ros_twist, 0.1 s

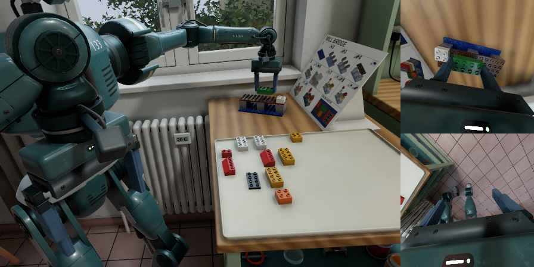R 376 -178 1075, 0 0 -100, 0 -100 0, 110. L 296 682 953, 0 0 -100, -100 -6 0, 62. Base. Camera 636 -314 1315, -50 73 -47, 84 53 -9

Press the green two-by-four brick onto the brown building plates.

right_twist: {linear: {x: 0.000, y: 0.000, z: 0.000}, angular: {x: 0.00, y: 0.00, z: 0.00}}
right_gripper: {position: 0.110}
left_twist: {linear: {x: -0.001, y: 0.002, z: -0.020}, angular: {x: 0.00, y: 0.00, z: 0.00}}
left_gripper: {position: 0.052}
cmd_vel: {linear: {x: 0.000, y: 0.000}, angular: {z: 0.00}}
